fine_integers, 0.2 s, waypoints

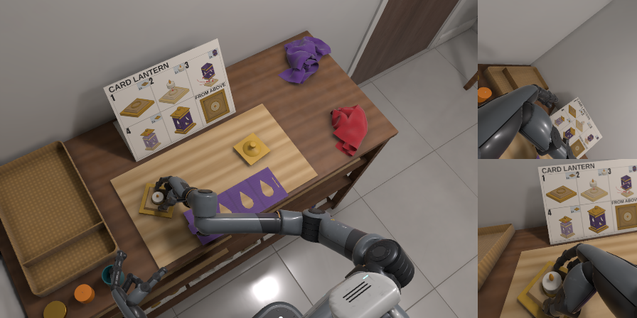R 700 57 894, 30 57 -76, 83 -55 -8, 38, tips 17 8 123, 27 81 124, 6 43 74, -13 40 65. L 480 247 1172, 46 -89 -2, -86 -45 25, 96, tips 17 13 122, 29 -106 124, 6 -107 125, -13 -41 67. Camera 188 289 2239, 30 -35 -89, -65 -76 8
70032,5706,89429,-23327,-12155,-7869,3760,1695,810,12289,2666,8095,12434,560,4346,7361,-1313,4025,6544,48003,24712,117173,16268,-7224,13632,9600,1679,1298,12184,2906,-10594,12350,560,-10686,12460,-1315,-4066,6653

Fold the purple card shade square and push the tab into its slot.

68725,4190,93429,-23267,-12232,-7852,2535,1709,1919,12369,2556,7187,12543,560,4398,7480,-1333,4035,6577,47973,24683,117190,16272,-7233,13633,9600,1683,1261,12196,2905,-10594,12350,560,-10686,12460,-1295,-4068,6641
